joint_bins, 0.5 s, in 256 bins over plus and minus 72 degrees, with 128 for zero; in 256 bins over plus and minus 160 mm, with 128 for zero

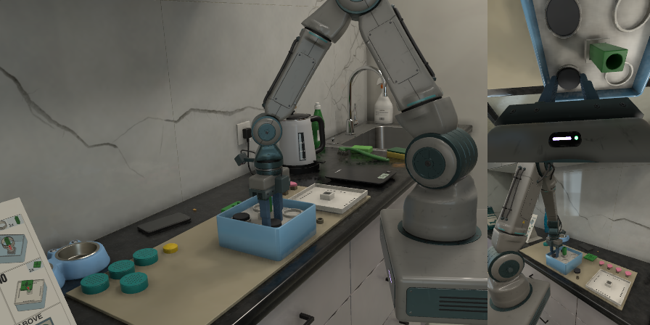R joints 34 22 29 130 -20 32 35, 427 -55 91, -1 0 -100, -42 -91 0, 42. Torso joints 555. Base. Camera 260 975 506, 21 -95 -25, -98 -20 -7

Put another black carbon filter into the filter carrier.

130 125 130 128 131 131 125 123 128 128 128 128
